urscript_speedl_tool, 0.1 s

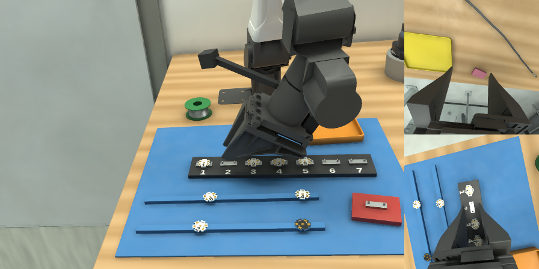R 1 375 567, -49 87 9, 11 -4 99, 29. L 655 292 432, -2 100 -3, 99 1 -16, 75. Camera 1240, -6 52 85, 99 11 0

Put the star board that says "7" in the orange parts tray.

speedl(in_tool([-0.163, 0.001, -0.090, 0.03, -0.07, 0.04]), a=5) # right
rq_move(155) # right
speedl(in_tool([0.000, 0.000, 0.000, 0.00, 0.00, 0.00]), a=5) # left
rq_move(0) # left
